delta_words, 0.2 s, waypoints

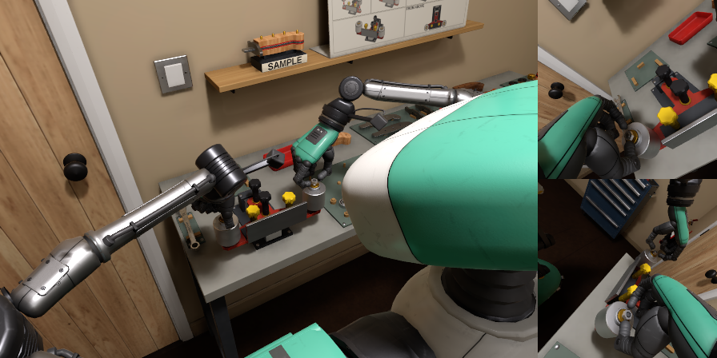R 78 493 604, 0 100 1, -83 1 -56, 10, tips 17 28 106, 18 65 108, 7 43 73, -10 40 64, -21 39 58. L -120 492 502, 0 100 0, 46 0 -89, 10, tips 18 -29 106, 17 -65 108, 7 -44 74, -10 -41 63, -21 -39 59. Base. Camera 627, -3 62 79, 100 5 0

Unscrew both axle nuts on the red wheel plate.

R right 1 away 1 cw 25 open 1t500500500i500500500m500500500r500500500l500500501 L away 2 tipaway 1 cw 26 close 1t500500500i500500500m500500500r500500501l500500501 B500500500
